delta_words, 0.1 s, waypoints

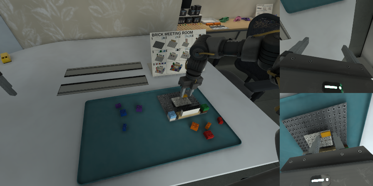R 264 518 520, 0 100 0, 97 0 26, 42. L -410 274 225, 0 100 0, -19 0 -98, 110. Base. Camera 581, 0 70 71, 100 0 0

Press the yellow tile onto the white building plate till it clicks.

R down 1 away 1 tipaway 0 close 28 L left 1 down 1 tipaway 0 B500500500
